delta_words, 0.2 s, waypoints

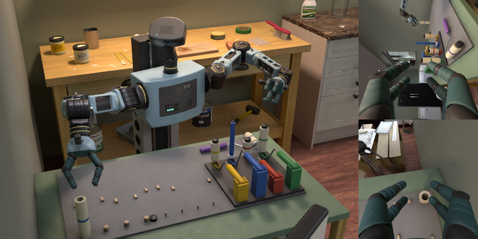R -287 741 1032, 13 74 -65, -98 1 -18, 45, tips 18 -31 131, 19 31 131, -19 30 131, -19 -30 131. L 379 772 1702, -48 1 -88, -1 100 2, 34, tips 18 26 131, 19 -25 130, -19 -25 131, -19 25 131. Base. Camera 950, -1 46 89, 100 1 0

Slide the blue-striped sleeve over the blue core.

R left 17 down 20 near 15 cw 1 tipleft 1 open 1t500500500i500500500m500500500r500500500 L right 0 tipaway 0 open 1t500500500i500500500m500500500r500500500 B500500500
